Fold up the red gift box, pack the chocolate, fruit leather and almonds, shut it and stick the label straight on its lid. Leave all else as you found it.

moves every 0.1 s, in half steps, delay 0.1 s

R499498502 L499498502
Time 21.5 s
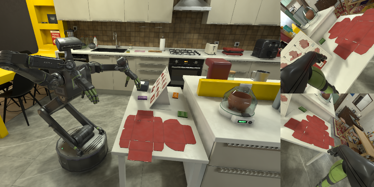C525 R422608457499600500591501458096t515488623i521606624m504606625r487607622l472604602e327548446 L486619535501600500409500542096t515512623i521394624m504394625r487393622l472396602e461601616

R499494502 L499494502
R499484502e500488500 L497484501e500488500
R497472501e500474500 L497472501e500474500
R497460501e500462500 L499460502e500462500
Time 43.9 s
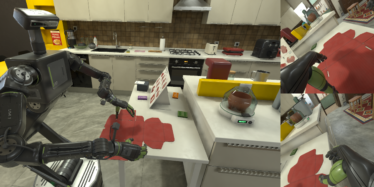C525 R499637394529543585588523458057t515511624i521582625m504583625r488584622l473585609e391600344 L476646468522598499403522506096t515512623i521394624m504393625r487393622l472396602e427606545

R518506504522524519500 L476494490500500489500
R518506504522524519500 L474496489498500490500
R518504504524524519500 L474496491498500490500
R517506505524524519500 L474496491500500489500
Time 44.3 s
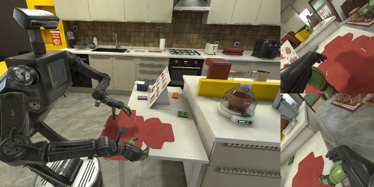C525 R505639395540532586573546449057t515511624i521582625m504583625r488584622l473585609e394602347 L470645464530595498405530506096t515512623i521394624m504393625r487393622l472396602e425609543

R517506505522526519500 L474496491500500489500
R517506505522526519500 L474494489498500490500
R518504504525524518500 L475494491498500490500
R517506505525524518500 L474496491500500489500
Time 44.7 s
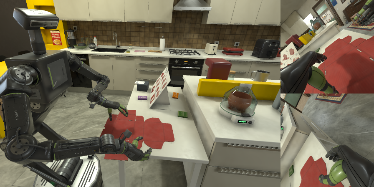C525 R509640395550525583557562447057t515511624i521582625m504583625r488584622l473585609e396605350 L466645462537593498407537506096t515512623i521394624m504393625r487393622l472396602e424611542

R519504506522524519500e520506520 L474496489500500489500
R517504505522524519500e521504518 L474494489499500488500
R516506507520520515500 L479504493500500491500
R512508512513514510500 L485518495500500496500
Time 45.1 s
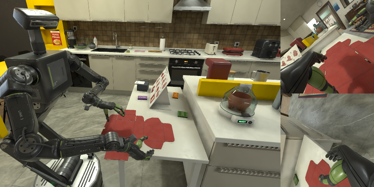C525 R513642396562518577538578451057t515511624i521582625m504583625r488584622l473585609e400606354 L461644460544590497411544505096t515512623i521394624m504393625r487393622l472396602e422614539

R511508516507506505500 L492532499499500497500e495506498
R510508517 L496540500
R509508519 L499542502
R509508519 L499540502
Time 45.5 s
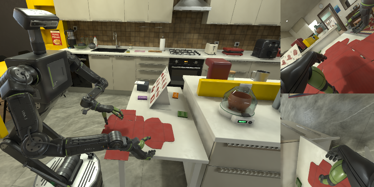C525 R516644398565516574531583454057t515511624i521582625m504583625r488584622l473585609e403608358 L459650459547588497412547505096t515512623i521394624m504393625r487393622l472396602e421616538

R515506531 L497530501
R524504545
R530500557
R532498557
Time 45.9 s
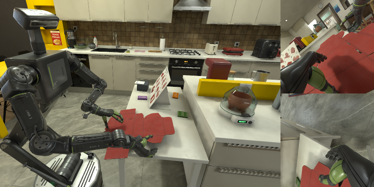C525 R521646406565516574532583454057t515511624i521582625m504583625r488584622l473585609e409610366 L459657459546589497412547506096t515512623i521394624m504393625r487393622l472396602e419618538

R530498557
R530498557 L499498502
R524498545t500505500i500495500m500495500r500495500l500496500
R513498525
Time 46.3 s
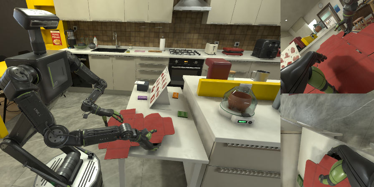C525 R527646417565516574531583454057t515511624i521582625m504583625r488584622l473585609e414610374 L459657459546589497412546505096t515512623i521394624m504393625r487393622l472396602e419618538

R502498510t500505500i500495500m500495500r500495500l500496500
Rt500504500i500495500m500495500r500495500l500496500
Rt500504500i500495500m500495500r500495500l500496500
Rt500504500i500495500m500495500r500495500l500496500
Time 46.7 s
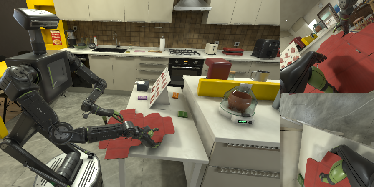C525 R529646420565516574531583454045t515516624i521576626m504576625r488577622l473580609e416610377 L459657459546589497412546505096t515512623i521394624m504393625r487393622l472396602e419618538

Rt500504500i500494500m500495500r500495500l500496500 L499498502
Rt500504500i500495500m500495500r500494500l500496500
Rt500504500i500494500m500495500r500494500l500496500
Rt500504500i500494500m500495500r500494500l500496500
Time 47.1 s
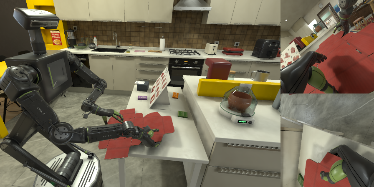C525 R529646420565516574531583454034t515521625i521570626m504570625r488571622l472574609e416610377 L459657459546589497412546505096t515512623i521394624m504393625r487393622l472396602e419618538

Rt500505500i500494500m500495500r500494500l500496500
Rt500505500i500494500m500495500r500494500l500495500
Rt499505500i500494500m500495500r500494500l500495500 L500496500501500507500
Rt499505500i500493500m500495500r500494500l500494500 L504490500501500522500
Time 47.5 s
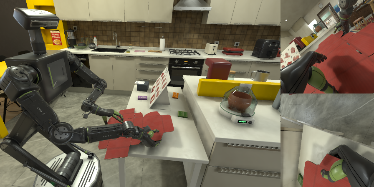C525 R529646420565516574531583454021t516527625i521563626m504563625r488563622l472569609e416610377 L459657459546589497412547505096t515512623i521394624m504393625r487393622l472396602e419618538

Rt500505500i500493499m500495500r500494500l500494500 L508484501502500531500e523478501
Rt500505500i500493499m500495500r500494500l500494500 L508482501504500537500
Rt500505500i500494500m500495500r500494500l500494500 L509482500503500538500
Rt500505500m500495500l500494500 L507486499503500538500
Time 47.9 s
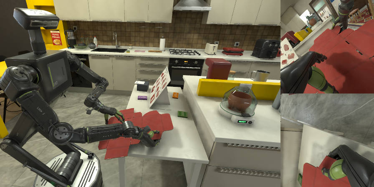C525 R529646420565516574531583454008t515533625i521555625m504557625r488555622l472561610e416610377 L460655459527596499404527506096t515512623i521394624m504393625r487393622l472396602e422614538

Rt500502499i500498499m500497500r500497499l500493500 L506498501503500538500
Rt502514495i499491496m500498498r500496499l501493500 L506508501503500538500
Rt503527489i499485493m500496497 L504518500501500529500
Rt505536482i499483491m501494496r500498500 L500522500501502513500e503496497
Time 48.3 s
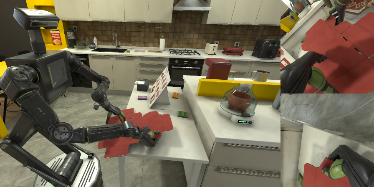C525 R529646420565516574531583454002t515534625i521551626m504552625r488550621l472553610e416610377 L461655459498600500400498506096t515512623i521394624m504393625r487393622l472396602e426611536

L497524501m501501500
Rt505534483i497480490m500494498r500499500l500498500 L497526503m501502501
Rt506531485i499478490m500492497r501494497 L495524502
R503496499i499477489l501497499
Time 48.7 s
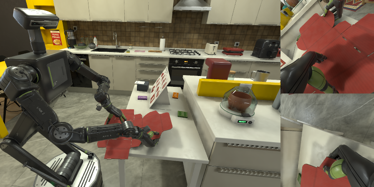C525 R529646421565516574531583454000t514539623i521552626m504551624r487549622l472550610e416610377 L462657459495600500400495507096t515512623i521394624m503393624r487393622l472396602e426611536

L495520502
Lm502502502
Lm502502503
R500488500503496499500
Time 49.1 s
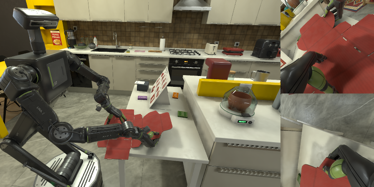C525 R529647420565516574531583454000t514538624i521551626m504550624r487548622l473549609e416610378 L462658458496600500400496506096t515512623i521394624m503393624r487393622l472396602e426611536

R496480498508490497500 L492522503500500509500
R490468498513482495500i498479490l500499499
R483458499516474494500
R474450500517472492500e489490465 Lm502501502
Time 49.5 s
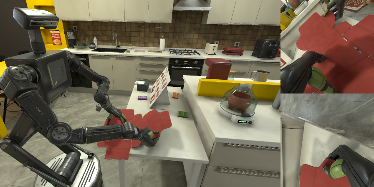C525 R527643420560511579536584461000t514538624i521550626m504550624r487549622l472550610e416609375 L462658458497600500400497506096t515512623i521394624m503394625r487393622l472396602e426612536

R464444502516472489500i499481491m501492495r502491496l503496498
R457442503510472487500 Lm503500503
R450446504506470481500t507533484i499484492r503488494l505493497
R446452505503470477500
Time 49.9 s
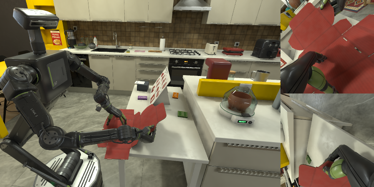C525 R520632421544497590550583478000t513537624i520548625m506550624r485552624l470555611e411609368 L462658458497600500400497506096t515512623i521394624m503395625r487393622l472396602e426612535

R445460506500472476500t508534484i499487494r504486493
R445466506495476476500
R444472508492478474500t509535483i498490495r505484491l504491497 Lm503499501
R444478508488480473500 Lm503498501
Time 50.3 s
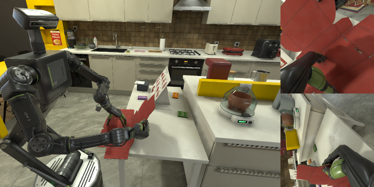C525 R507623421525489596572568489000t512535624i522545624m506550624r485555625l472557611e400614363 L462657458498600500400498505096t515512623i521394624m504396626r487393622l472396602e426612535

R446480509488480473500t510536483i497492496r503483491 Lm503497501
R446486509488482473500i495493497r501485492l502491497 Lm503497501
R443492510486486472500 Lm503496501
R442500512484490471500t511536483i497492496r503482491
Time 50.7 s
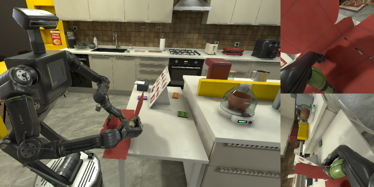C525 R495619421511493599588547493000t513536624i521546624m506550624r487555625l473557611e391618360 L462657458498600500400498506096t515512623i521394624m504396626r487393622l472396602e426612535

R442502512485490469500r502483491 Lm503495500
R444508513486490472500
R451520513488494477500r505482490l501493497 Lm503494500
R458528512491496481500 Lm503494501
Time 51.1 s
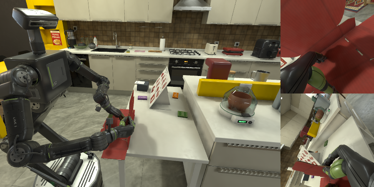C525 R484619421506498600597525495000t513536624i522546624m506550624r487555624l473555610e383621361 L461658458497600500400497506096t515512623i521394624m504396625r487393622l472396602e426612535

R458536512491498481500i498492496m499491495r502484491l500494498 Lm502494501
R460542511490498483500 Lm502494501
R465546511491498485500t505537482i497485492m499494497r501492496l499497499 Lm502494501
R476542509493498491500
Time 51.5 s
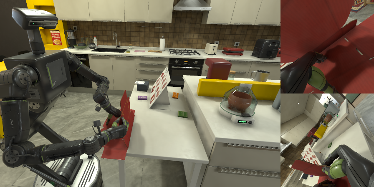C525 R474622422505501600600503494000t516536625i521547624m506550624r486552623l474552609e372628367 L461658458497600500400497506096t515512623i521394624m505394625r487393622l472396602e426612535

R490532509495498498500
R501526513495500502500t501519493i498491496m500496498r500496499 Lm502495500
R506520522496500498500t499500500i499500500m501500500r499500500l500499500
R517514525t500498500i500502500m500502500r499502500l500502500
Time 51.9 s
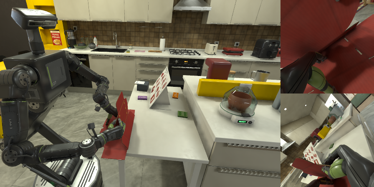C525 R471623422505502600600496495000t516536625i521547624m505550624r487553623l474552609e371629368 L461657458497600500400497506096t515512623i521394624m504393626r487393622l472396602e426612535

R539502521498498510500t500497499i501507501m500505500r500504500l499505501
R555490509498500519500t500501499i501503500m500502500r500501499l499502500
R559488500499500522500t500499499i500503500m500503500r500502499l499502500e556474476
R560490498500500520500t499488500i500515501m500513501r499520500l499515500e558474482
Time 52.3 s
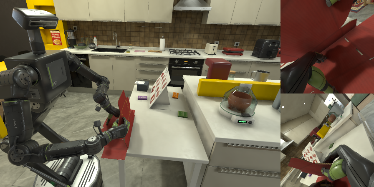C525 R479622426504504600600502496005t516532624i522551625m506554624r486556622l475556610e381626367 L461658458497600500400497506096t515512623i521394624m505395625r487393622l472396602e426612535

R560494498502502520500t499485500i500521501m499519501r501519499l497521500e559474491
R558498497500502520500t499494500i500516500m499512501r502509499l500508500 Lm502493500
R554502495500500520500t500491500i499520499m499515501r502510499l500513499
R550506496500500520500t500493500l500510499 Lm501492500
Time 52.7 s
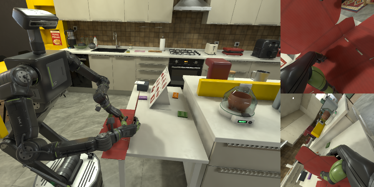C525 R492621425504504600598517496036t515521624i522572625m505570625r487573622l473572610e393621366 L461658458497600500400497506096t515512623i521394624m504395625r487393622l472396602e426612535

R543508497500502520500i500506500
R533506484500502515500
R520504463
R505500443496500498500t500498500i500501500m500502500r500502500l500503500 Lm502491500
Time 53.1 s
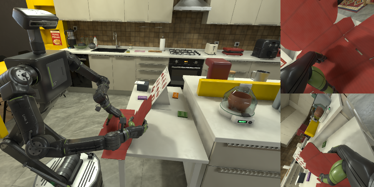C525 R500623422504504600596529495053t515514624i521582625m505580626r488581621l473582609e399617366 L461658458497600500400497506096t515512623i521394624m504395625r487393622l472396602e426612535

R493498431491498492500t500498500i500501500
R483496429482496486500t500492500i500507500m499508500r500508500l500508500 Lt500497501i500502501m500499501r500504500l500503502
R473494436475494482500 L496520505t500487503i500507502m500504501
R462498453469492482500m500505500 L496516505t500475504i500512503m500508501l500502501
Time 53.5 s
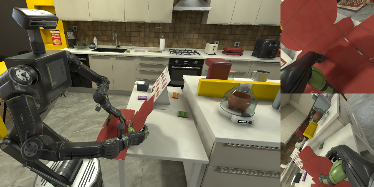C525 R497622408503513599598521495063t515508624i521586625m504586626r488587622l473590609e396615360 L461658458497600500400497506096t515510624i521396625m504395625r488396622l472397603e426612535

R452508475467492481500 L493510506500500509500t500501500i500501501m500503501
R445512491469494482500 L489504506501498507500i500496499
R441512496468494484500e443488460 L486498507m501503501
R439512495466494483500 L489492506500498504500m500505501
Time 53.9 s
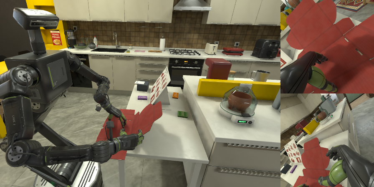C525 R489625402501533594600508496068t515505624i521589625m504588626r488589621l473590609e388614354 L461657458496600501400496505092t515504625i521399626m504395625r488397622l472400605e426612535

R440514493466494483500 L491486505499498502500
R442514499468494484500t500490500i500509500m500510500r500509500l499507497 L498486505500506500500t500495500i500505500m500505500r500505500l500504502
R444512508470498485500 L505490504502520496500
R445512515471500485500l499507497 L509494504502530495500t500495500i500504500m500504500r500505500
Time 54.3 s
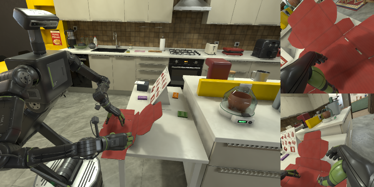C525 R476629400503555583600495500074t515502625i521591625m504591626r488592622l473591609e376610346 L460655459494600501400494506092t515507624i521399626m504400626r488399622l472402605e426611536

R446510518471502487500r500502500l499506498 L510496507502534495500i500502500m499500500r500504500e510474526
R446510520471502487500 L510496507504538495500t500492501i500504501m500502500
R446510520471502485500 L513496506504538495500t500498500i500503500m500503500r500502500
R446512520471502485500 L511496505504536495500t500492501i500503501m500502500
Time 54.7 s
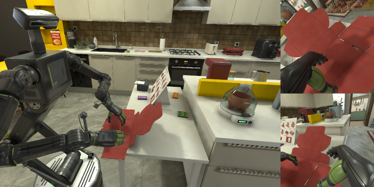C525 R465633403511571569599484501088t515495624i521597625m504598626r488598622l472598606e365604340 L462655460499600505405498531081t515500625i521405626m504403626r488405622l472404607e428606542

R445512522473502486500 L510496507502536495500t500502500i500500499m500501500
R442518527472500484500t500493499i500505500m500508500r500508500l500506497 L510496507502536495500t500494500i500502500m500502500r500505500l500504502
R435530535472500479500 L513496506502536495500t500500499i500501499m500504500
R429540539471500476500i500506499r500506500 L512498503504534495500i500504500m500505500r500505500l500504501
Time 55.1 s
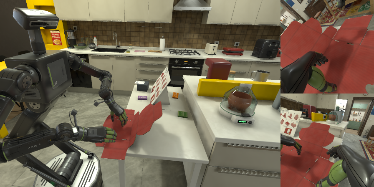C525 R453636407521582554596473504092t515493624i521599625m504601626r488601622l472600605e354605341 L465654461504600507417500555075t515496625i521407626m504406626r488407622l472406607e429602547

R425542542472498475500 L512496503502532495500t500500499i500504500m500505500l500502501
R427542542471498472500t500499500 L512496503502532495500t500493500m500502500
R426544544470498474500 L512498503504532495500t501479499i500509500m500505499
R424546543472498475500 L512498503504532495500t500501500i500501500m500501500e512472507
